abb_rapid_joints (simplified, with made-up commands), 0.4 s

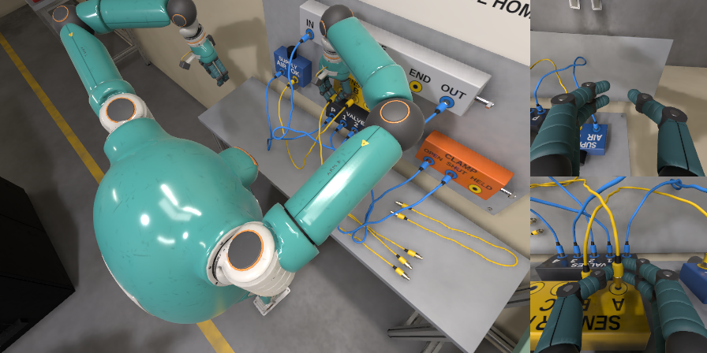R joints 111 33 -79 73 100 -89 -28, 525 -1 1042, 7 0 -100, -4 100 -1, 9, tips 0 -14 145, 12 13 146, -12 12 146. L joints 100 105 -75 132 105 -83 -40, 341 328 1058, 13 0 -99, 0 100 0, 25, tips 0 22 145, 12 -20 146, -12 -21 146. Torso joints 475. Base. Camera 11 -368 1675, 26 44 -86, 72 -68 -13
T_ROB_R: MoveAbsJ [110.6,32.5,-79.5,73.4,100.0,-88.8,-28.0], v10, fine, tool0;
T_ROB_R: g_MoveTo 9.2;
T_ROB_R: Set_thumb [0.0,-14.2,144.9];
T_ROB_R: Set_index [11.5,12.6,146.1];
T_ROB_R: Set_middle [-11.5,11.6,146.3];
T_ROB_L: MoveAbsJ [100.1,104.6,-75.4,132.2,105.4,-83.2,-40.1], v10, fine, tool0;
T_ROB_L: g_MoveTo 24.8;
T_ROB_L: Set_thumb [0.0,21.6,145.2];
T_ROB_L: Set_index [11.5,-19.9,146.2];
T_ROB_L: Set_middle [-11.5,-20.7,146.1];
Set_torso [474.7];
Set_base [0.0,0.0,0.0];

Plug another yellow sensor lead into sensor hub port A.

T_ROB_R: MoveAbsJ [110.3,31.5,-79.5,70.5,99.6,-88.8,-30.0], v30, fine, tool0;
T_ROB_R: g_MoveTo 0.0;
T_ROB_R: Set_thumb [0.0,7.1,134.0];
T_ROB_R: Set_index [11.5,-4.7,138.5];
T_ROB_R: Set_middle [-11.5,-5.8,138.3];
T_ROB_L: MoveAbsJ [100.1,104.5,-75.4,132.1,105.4,-83.1,-40.1], v10, fine, tool0;
T_ROB_L: g_MoveTo 24.9;
T_ROB_L: Set_thumb [0.0,21.2,145.2];
T_ROB_L: Set_index [11.5,-19.8,146.1];
T_ROB_L: Set_middle [-11.5,-20.9,146.1];
Set_base [0.1,0.0,0.0];
